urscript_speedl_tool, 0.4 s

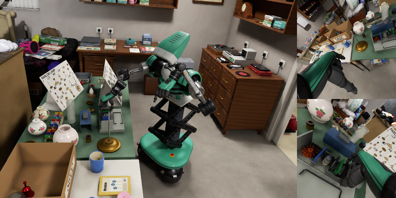R -237 876 1462, 0 100 -1, -97 -1 -23, 39, tips 15 9 124, 15 84 125, 7 44 72, -10 41 61, -22 39 57. L 138 654 1272, -1 100 0, 78 1 62, 72, tips 15 12 123, 15 -106 124, 6 -43 75, -10 -40 67, -21 -39 60. Base. Camera 1701, 4 46 89, 100 -8 0

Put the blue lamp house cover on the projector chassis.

speedl(in_tool([-0.011, -0.001, -0.100, 0.00, 0.00, -0.02]), a=5) # right
rq_move(149) # right
set_thumb([0.000, 0.000, 0.000]) # right
set_index([0.000, 0.000, 0.000]) # right
set_middle([0.000, 0.000, 0.000]) # right
set_ring([0.000, -0.001, 0.003]) # right
set_little([-0.001, 0.000, 0.002]) # right
speedl(in_tool([0.000, 0.000, 0.000, 0.00, 0.00, 0.00]), a=5) # left
rq_move(66) # left
set_thumb([0.000, 0.000, 0.000]) # left
set_index([0.000, 0.000, 0.000]) # left
set_middle([0.000, 0.000, 0.000]) # left
set_ring([0.000, 0.000, 0.000]) # left
set_little([0.000, 0.000, 0.000]) # left
set_base([0.000, 0.000, 0.000])
